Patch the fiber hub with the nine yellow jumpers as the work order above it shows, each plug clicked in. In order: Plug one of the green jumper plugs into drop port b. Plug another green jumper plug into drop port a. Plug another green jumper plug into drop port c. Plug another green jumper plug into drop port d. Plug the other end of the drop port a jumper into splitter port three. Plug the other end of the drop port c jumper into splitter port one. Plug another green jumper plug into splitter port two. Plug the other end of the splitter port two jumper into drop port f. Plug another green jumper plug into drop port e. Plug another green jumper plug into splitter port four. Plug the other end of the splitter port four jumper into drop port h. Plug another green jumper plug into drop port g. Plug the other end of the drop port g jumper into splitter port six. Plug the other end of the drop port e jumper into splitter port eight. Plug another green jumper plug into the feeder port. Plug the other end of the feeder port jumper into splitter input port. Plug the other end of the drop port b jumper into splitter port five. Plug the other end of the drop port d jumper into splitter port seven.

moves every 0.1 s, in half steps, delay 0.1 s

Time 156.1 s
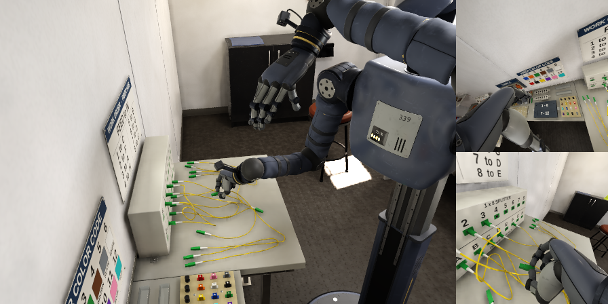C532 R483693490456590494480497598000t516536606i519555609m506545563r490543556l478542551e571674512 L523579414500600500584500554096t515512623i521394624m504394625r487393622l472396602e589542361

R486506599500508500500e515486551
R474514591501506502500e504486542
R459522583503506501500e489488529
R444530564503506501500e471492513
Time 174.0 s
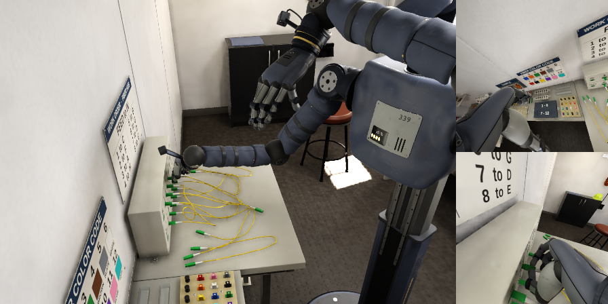C532 R440689508456590502495496600000t517536607i519556609m507545563r490543556l478541551e538663508 L523579414500600500584500554096t515512623i521394624m504394625r487393622l472396602e589542361

R509502500498498501500t500496500i500504500
R513508500496496500500t500496500i500504500
R515510500493494499500t500498500
R515508500494494501500i499502500m500499505r500499502l500500503
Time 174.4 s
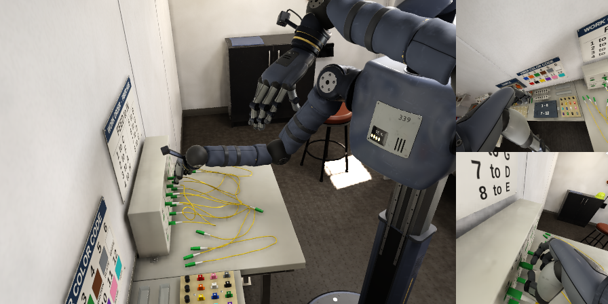C532 R442690508456590499493498600005t517532607i519560609m507545563r490543556l478541551e540664509 L523579414500600500584500554096t515512623i521394624m504394625r487393622l472396602e589542361

R511504499t501501500i499501499m500498507r500498506l500499503
R504502500m500499508r500499504l501498506
Rm499500506
Rt500504500i500495500m499500505r500499505l501499505
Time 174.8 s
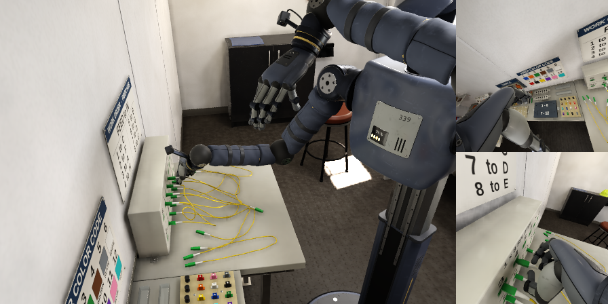C532 R444691508456590496491500600005t517533607i518561608m507544570r490541561l479540556e543665511 L523579415500600500584500554096t515512623i521394624m504394625r487393622l472396602e589542361

Rt500505500r500499505
Rm500500502l500500502
Ri501495500
Ri501495500
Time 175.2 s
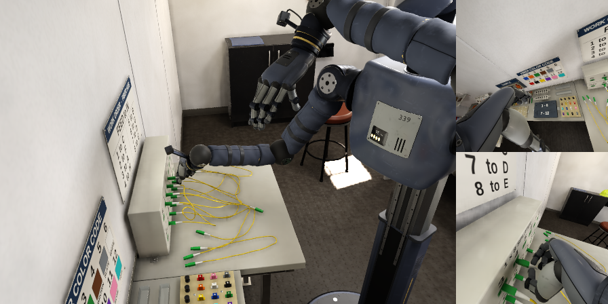C532 R444691508456590496491500600000t517537607i518557608m506543574r490540566l479539560e543665511 L523579415500600500584500554096t515512623i521394624m504394625r487393622l472396602e589542361

Rt500501500i500499500
Rt501501497i501497497l500500499
Rt501506495i501493494m500500497r500500497l500500497
Rt501509494i502489493
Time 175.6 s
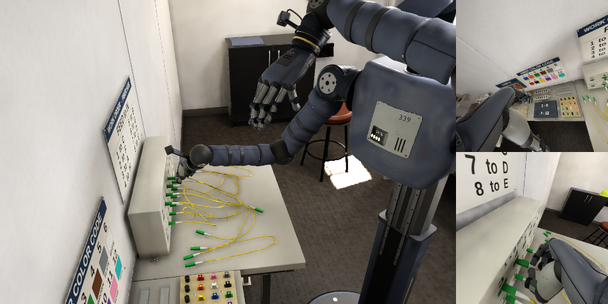C532 R444691508456590496491500600000t518537606i519555608m506544574r490540566l479539559e543665511 L523579415500600500584500554096t515512623i521394624m504394625r487393622l472396602e589542361

R497498499t501510495i502489494m500500497r500500497l501500497
R493498499m500500497r500500497l501501498
R490498498m500500497r500500497l501501498
R487498495m500500497l500501498 L499500498
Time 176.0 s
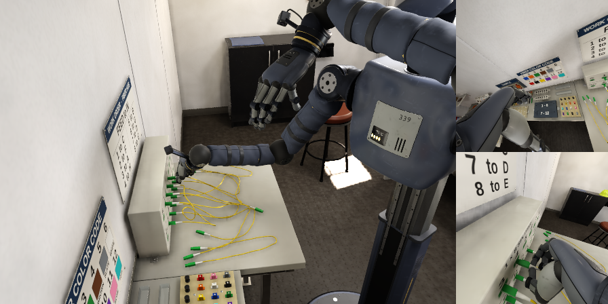C532 R444691508456590496491500600000t517538605i519553607m506544570r490540562l479540556e542665511 L523579415500600500584500554096t515512623i521394624m504394625r487393622l472396602e589542361

R482498495m500500497r500500497l500500498
R480500494
R479500492m500500497r500501497l500501498
R479498492
